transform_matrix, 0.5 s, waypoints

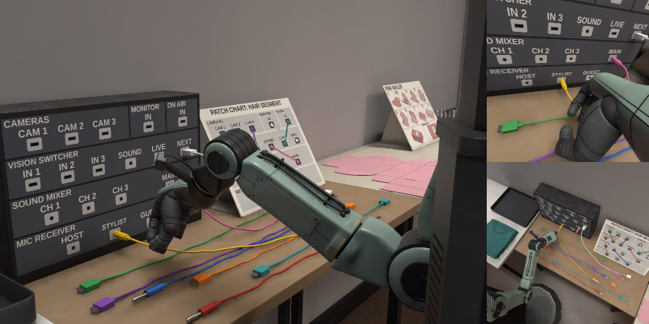R 256 550 839, -19 41 -89, 90 43 1, 9, tips 22 36 129, 23 77 131, 8 53 89, -13 48 80. Base. Camera -597 243 1205, 96 15 -22, 16 -99 0
matrix: -0.391 0.901 -0.188 0.256 0.805 0.434 0.405 0.550 0.447 0.007 -0.895 0.839; gripper: 0.009; thumb: 0.022 0.036 0.129; index: 0.023 0.077 0.131; middle: 0.008 0.053 0.089; ring: -0.013 0.048 0.080
base: 0.000 0.000 0.000

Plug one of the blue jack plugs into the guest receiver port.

matrix: -0.724 0.589 -0.360 0.220 0.510 0.807 0.298 0.518 0.466 0.032 -0.884 0.831; gripper: 0.010
